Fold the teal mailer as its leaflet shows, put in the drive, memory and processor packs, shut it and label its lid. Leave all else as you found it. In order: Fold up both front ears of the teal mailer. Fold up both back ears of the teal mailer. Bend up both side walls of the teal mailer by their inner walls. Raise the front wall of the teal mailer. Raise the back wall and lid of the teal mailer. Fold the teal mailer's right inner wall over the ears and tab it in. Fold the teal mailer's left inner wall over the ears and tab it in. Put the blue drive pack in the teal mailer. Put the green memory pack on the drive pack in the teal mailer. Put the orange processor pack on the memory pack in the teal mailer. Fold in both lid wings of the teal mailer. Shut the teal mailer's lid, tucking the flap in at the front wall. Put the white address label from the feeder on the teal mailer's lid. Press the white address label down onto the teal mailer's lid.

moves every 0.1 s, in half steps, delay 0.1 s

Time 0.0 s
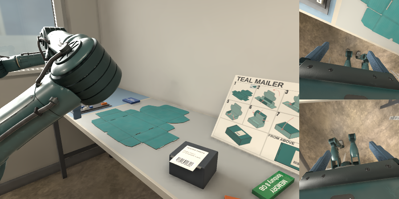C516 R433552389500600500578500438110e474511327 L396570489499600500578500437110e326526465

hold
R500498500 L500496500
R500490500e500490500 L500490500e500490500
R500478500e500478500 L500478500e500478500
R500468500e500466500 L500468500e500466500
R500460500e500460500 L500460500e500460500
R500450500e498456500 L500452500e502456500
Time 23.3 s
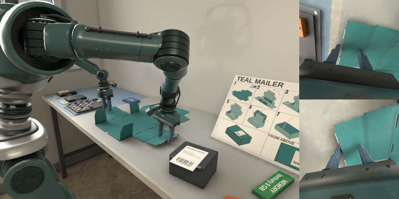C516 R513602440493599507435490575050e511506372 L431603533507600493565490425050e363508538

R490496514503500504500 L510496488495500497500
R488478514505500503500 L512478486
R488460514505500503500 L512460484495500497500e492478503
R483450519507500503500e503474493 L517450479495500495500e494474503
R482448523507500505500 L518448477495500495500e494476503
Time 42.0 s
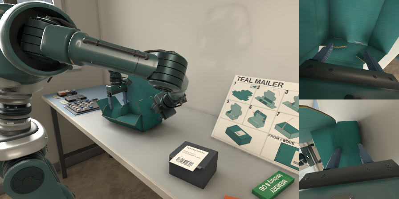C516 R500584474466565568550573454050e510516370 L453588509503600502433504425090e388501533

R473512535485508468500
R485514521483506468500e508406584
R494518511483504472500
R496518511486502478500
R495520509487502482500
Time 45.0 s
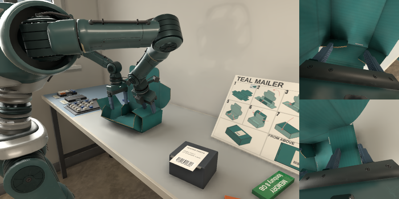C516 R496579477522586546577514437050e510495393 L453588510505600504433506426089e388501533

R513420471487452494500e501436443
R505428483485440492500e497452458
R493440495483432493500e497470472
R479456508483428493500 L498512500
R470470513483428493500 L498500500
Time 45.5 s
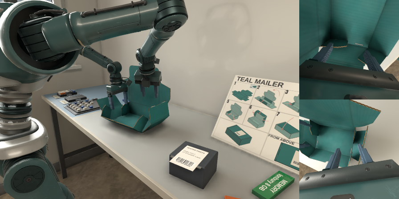C516 R496559472503591541599503486050e510481381 L453588509505600504433506426090e388501533

R459484519482428491500 L496468501
R452496518482428491500 L493434495
R446504519485428492500 L484412487498502502500
R447510521485432492500 L468414477498504502500e471452509
R455512520487442492500 L451432462497508505500e471456507
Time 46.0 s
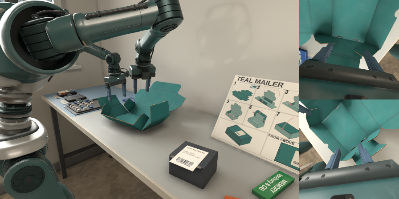C516 R485558476489596526590499543050e509482391 L451574508503600502433504426090e384496534

R462510516489454494500 L437452448495514507500e469470507
R479506508495474497500 L439474449497514507500e473484507
L453486461497510505500e482488503
R500502500500498500500 L474494476499506504500e494494501
L490498491
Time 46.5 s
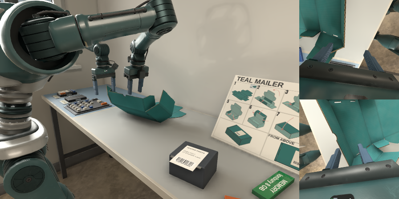C516 R478559479487598516575499567050e506483401 L437565496499600499426499433090e377488536

hold
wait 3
L500500500
L500498498
R502502498
hold
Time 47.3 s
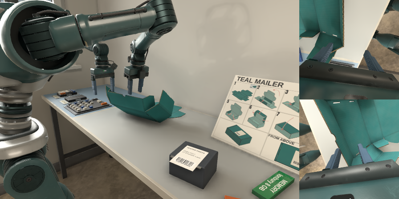C516 R478559479487598516575499567050e506483401 L436565496498600499425498433090e377488536

hold
hold
R503492520500496502540 L500486500500500500510
R507484541503490504540 L502472502500496500500
R509480567503484504540 L503458506500484498500
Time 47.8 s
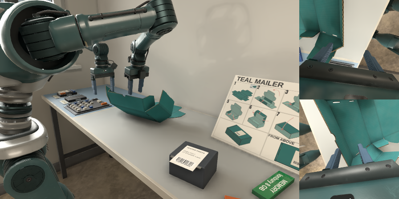C516 R479558481486598516573500568055e505484403 L436562496498600500426498433099e376486536

R504486586503480504540e471518570 L502456510499472496500
R493504594503482504500e461524582 L501468508499474496500
R482524588503486504500 L501486506500484500500
R478556564503490504500 L502496502500492500500
R478580540
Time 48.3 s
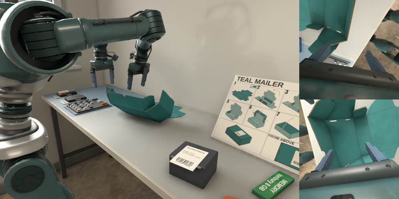C516 R477559503479597515562501578099e496493422 L437555498500600499438500421100e374484536

R481594517e480554528
R483592505e485548519
R485576492e493532507
R485558484e500524500 L500502500
R485548480 L500506500
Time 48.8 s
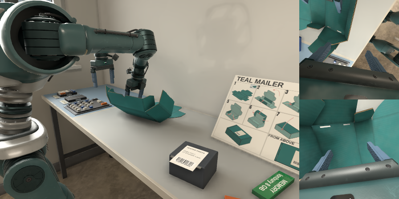C516 R472581506479596516561501579100e493504426 L437555498501600499439500421100e374484536

R485548480 L500512502
R485550480 L502522502
R487550484 L504530501
R492552487 L504536501
R494552491 L502536502
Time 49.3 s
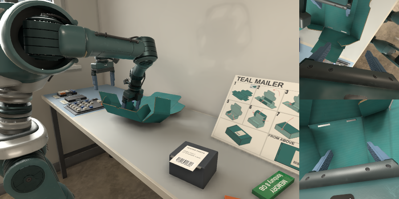C516 R469593501479596516561500579100e493509425 L438559498500600499439500421100e375486536

R495546495 L502536502e510510498
R498538498 L504536501
R500526500 L504530501
R500518500 L502522500
R500520498 L501514504
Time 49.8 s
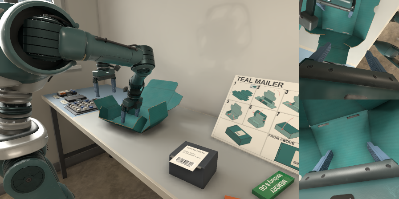C516 R468602500479596517562500579099e491516425 L438568498501600499439500421100e377489536

hold
hold
L502500502
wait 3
L505500503
hold
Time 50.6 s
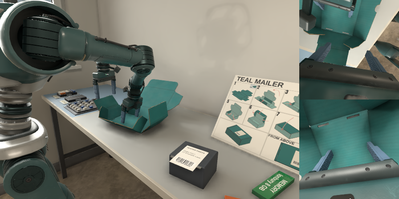C516 R468602500479596516562500579099e491516425 L438570498501600499439500421100e377490536

hold
hold
R500522498 L500520498500504500500
R500524498e493508505 L497540492500508502500
R500526498 L496564490500510502500
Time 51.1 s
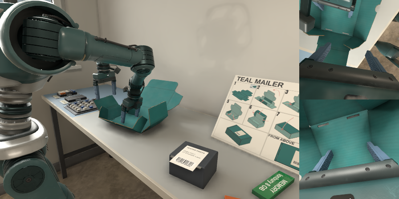C516 R468602500479596517562500579099e491515425 L438573497500600500437500422100e379492536

R500530498 L499576494500510500500
L504568501500508500500
L510550511
L515526518500502500500
L520510521
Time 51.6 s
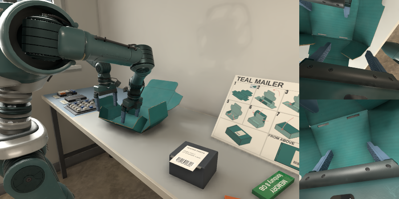C516 R468602500479596517562500579099e491515425 L439588498500600500432500426100e382500535

L528498524
L535498527e513492496
R500530498498498500500 L539502528
L537508526
L533516527
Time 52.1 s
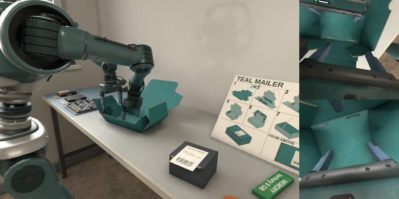C516 R468602500479596516562500579099e491515426 L446586502499600499432499426100e385499534

L529522530
L523526527
L513528520
L506526511
hold
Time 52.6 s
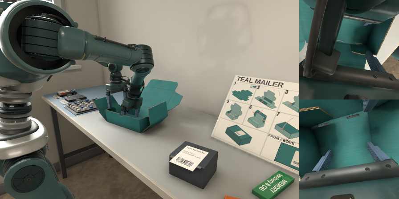C516 R468602500479596516562500579099e491515426 L452587508499600499432499426099e388501532

hold
hold
R504504497498498500460
R507476495498498500460
R512434488500500500460
R510400484502500500461e536428472
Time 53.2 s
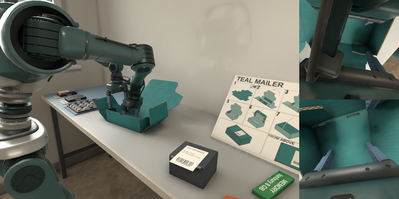C516 R469601500479597515561501579089e492514425 L452587508499600498432498426099e388501532

R502392473e535422468
R490404463e532426462
R468434444e529440455
R450470431e520458464
R446526442498500502500e508496487
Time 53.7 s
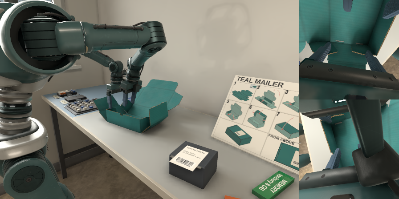C516 R467577490480597516561500579050e501496415 L452587508499600498432498427099e388501532

R454570469496498503500e496530511
R469594495497498505500e484552527
R486594514496500503500
R499580520
R507562519
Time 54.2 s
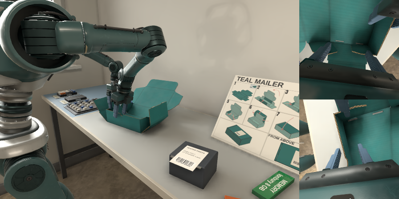C516 R457595484478597514561503579050e498506419 L452587508499600498432498426099e388501532

R508542513
R505536505 L496516499
R505530503 L496500499
R503528504 L498480502
R502528502 L511448516502496498500
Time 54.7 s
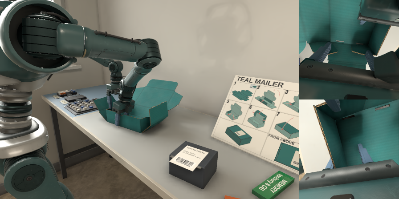C516 R458602486478597515561501579049e496511420 L451587508499600499432499426100e388500533

L522424535500494498500
L534430555500492500500
L540456568500490500500
L537512561500492500500e523504490
Re493516507 L526560548500494500500e525530492
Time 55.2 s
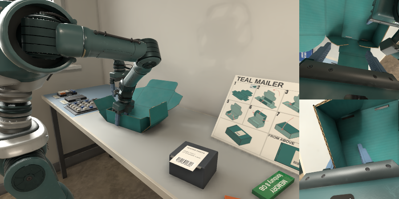C516 R458603486479597516561500579049e496511420 L458572519501600500437500422100e388495532

L515576528e523538490
L506564513500498500500e511534494
L503540504e507520495
L503516504
hold
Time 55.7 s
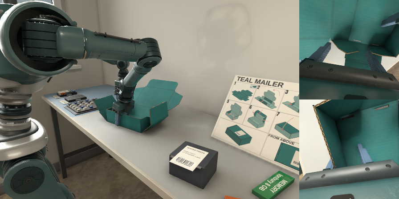C516 R458603487479597516561500579049e496510420 L461585524500600500439500421100e391502531

hold
hold
hold
hold
L503504506
hold
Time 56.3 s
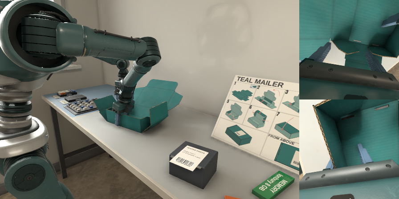C516 R458603487479597516561500579049e496509421 L461585524501600500439501421100e392502531

hold
hold
L498510498
L495514493498498500500
L492518489
L491516485
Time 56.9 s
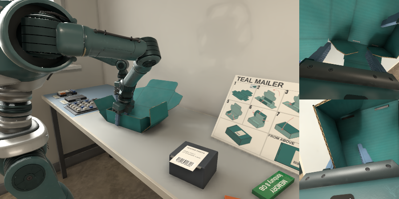C516 R458603487479597516561500579049e496509421 L460587522501600500440500420100e391503531

L487508480
L482498475498500502500
L478498467495500505500
L476502465493500507500
L476508465491500508500
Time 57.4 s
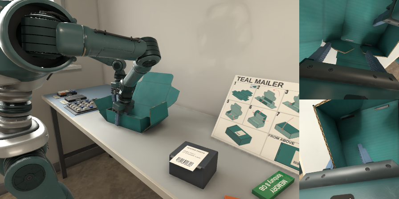C516 R458603487479597516561500579049e496509421 L455586515500600499440499420100e388501532

L476512467489500508500
L479518473e500506500
L485520480e498504500
L490520489e498502500
hold
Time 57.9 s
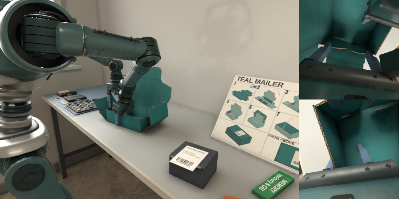C516 R458603487480597516561500579049e496509421 L451586509498600496440496420100e387501533

hold
hold
L496514501497506505492
L492516501498510502500
L494518499500508500500
R502522500 L498520498502504498500
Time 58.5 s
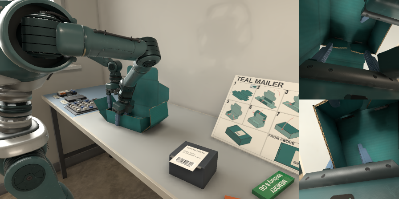C516 R458603487480597516561500579049e496509421 L450587509499600498437498422091e386501533

R504494499 L500526500
R506460499495500505500 L500534500500500500500
R512414496497506507500e524448476 L498534500
R521390490497512507500e529428467
R536384484495520509500e533430454 L496534501498500502500
